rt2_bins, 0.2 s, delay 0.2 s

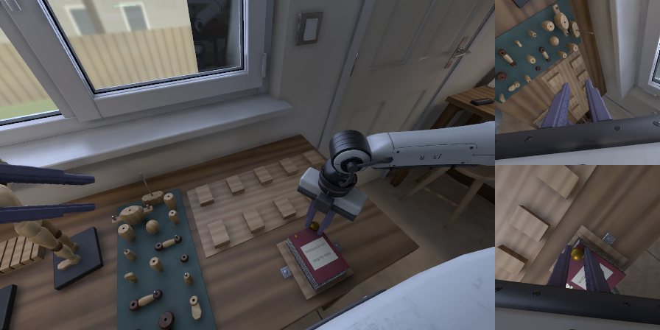R 334 -304 69, 0 0 -100, -87 -49 0, 24. L 417 125 320, 45 -46 -77, 80 -18 57, 30. Base. Camera 146 -32 568, 66 -27 -70, -38 -92 0

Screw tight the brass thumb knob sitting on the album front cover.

0 128 129 129 127 127 79 177 128 128 128 128 128 128 196 128 128 128
